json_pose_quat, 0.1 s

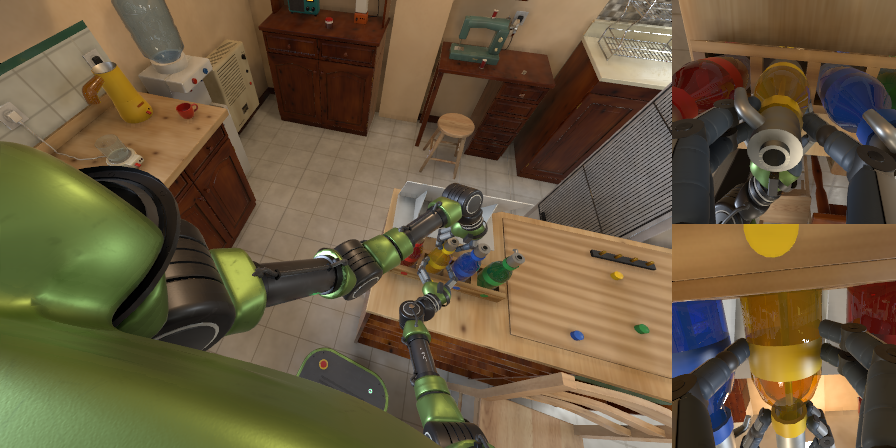R 583 -129 105, 97 16 -20, -16 99 0, 56, tips 0 -36 145, 12 37 146, -12 37 147. L 610 -133 207, -1 6 -100, 15 -99 -6, 36, tips 0 24 146, 12 -28 147, -12 -30 147. Base. Camera 96 30 965, 47 24 -85, 45 -89 0
{"right": {"position": [0.583, -0.129, 0.105], "rotation": [0.632, -0.062, 0.771, 0.050], "gripper": 0.056, "thumb": [0.000, -0.036, 0.145], "index": [0.012, 0.037, 0.146], "middle": [-0.012, 0.037, 0.147]}, "left": {"position": [0.610, -0.133, 0.207], "rotation": [0.030, -0.997, -0.074, 0.002], "gripper": 0.036, "thumb": [0.000, 0.024, 0.146], "index": [0.012, -0.028, 0.147], "middle": [-0.012, -0.030, 0.147]}, "base": [0.000, 0.000, 0.000]}

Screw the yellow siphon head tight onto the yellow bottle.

{"right": {"position": [0.583, -0.130, 0.105], "rotation": [0.632, -0.061, 0.771, 0.051], "gripper": 0.041, "thumb": [0.000, -0.007, 0.138], "index": [0.012, 0.010, 0.140], "middle": [-0.012, 0.012, 0.141]}, "left": {"rotation": [0.030, -0.997, -0.072, 0.003], "gripper": 0.017, "thumb": [0.000, -0.005, 0.132], "index": [0.012, -0.001, 0.138], "middle": [-0.012, -0.006, 0.139]}}
